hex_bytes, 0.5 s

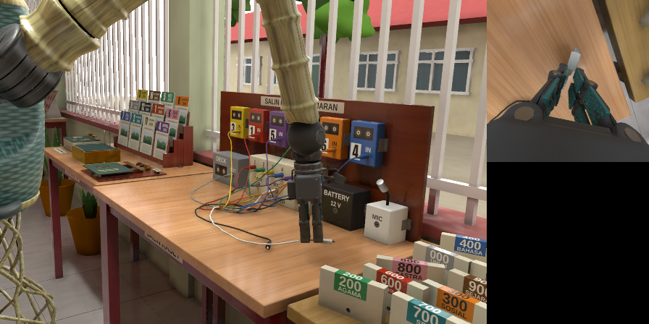R 171 354 997, 10 99 -2, -19 0 -98, 14. Base. Camera 425, 1 18 98, 100 -3 0

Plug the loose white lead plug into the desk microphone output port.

B7044588F8BF8121D7FFF800800800
